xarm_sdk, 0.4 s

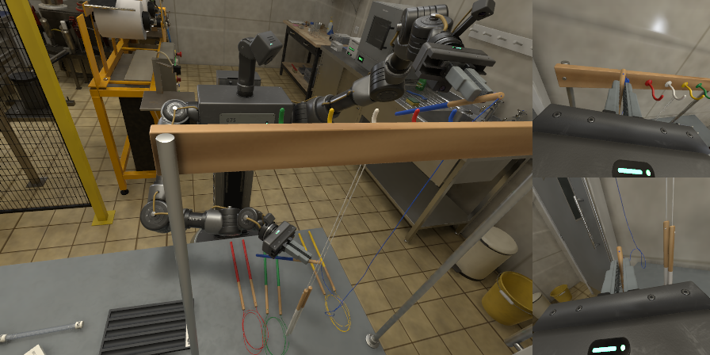R 645 89 272, 79 61 2, 61 -79 -1, 8. L 723 223 800, 95 -26 -15, -26 -96 0, 8. Base. Camera 1032 -206 922, -73 26 -63, 23 96 12
right.set_servo_cartesian([645.2, 89.3, 272.0, -32.9, -88.9, -109.3])
right.set_gripper_position(65)
left.set_servo_cartesian([723.1, 222.7, 800.3, 179.8, -81.6, -15.1])
left.set_gripper_position(65)
base.move(0.0, 0.0, 0.0)

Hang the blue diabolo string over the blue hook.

right.set_servo_cartesian([659.8, 97.9, 278.0, -2.1, -81.3, -136.3])
right.set_gripper_position(3)
left.set_servo_cartesian([710.1, 227.5, 709.3, 175.0, -87.8, -11.0])
left.set_gripper_position(3)
base.move(0.1, 0.0, 0.0)
